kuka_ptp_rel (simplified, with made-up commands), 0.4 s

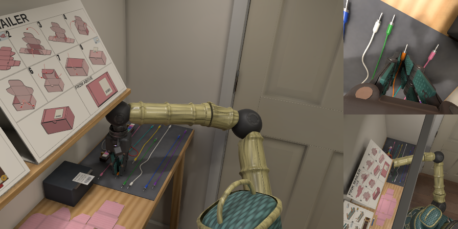R joints 136 35 74 99 -52 -96 -64, 648 -90 18, 0 1 -100, 82 57 0, 14. Torso joints 99. Base. Camera -118 454 763, 60 -64 -48, -70 -71 6

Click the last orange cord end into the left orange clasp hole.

PTP_REL {A1 0.12, A2 -0.02, A3 -0.13, A4 0.14, A5 -0.10, A6 0.06, A7 0.31}
GRIP(0.0)
